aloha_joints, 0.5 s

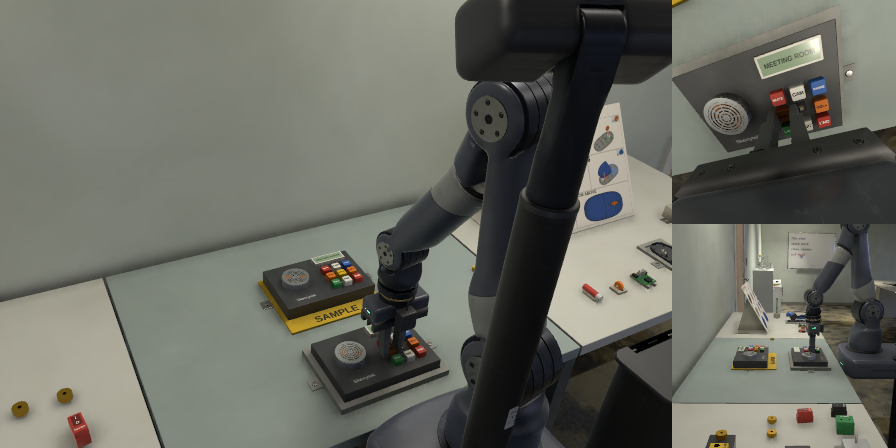R joints -9 18 129 0 34 10, 297 39 51, -1 0 -100, -1 -100 0, 17. Torso joints 500. Base. Camera -403 567 869, 73 -42 -54, -47 -88 5
[-0.160, 0.310, 2.246, -0.001, 0.598, 0.168, 0.16, 0.500, 0.000, 0.000, 0.000]

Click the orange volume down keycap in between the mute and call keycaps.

[-0.157, 0.351, 2.256, 0.000, 0.544, 0.165, 0.00, 0.498, 0.000, 0.000, 0.000]
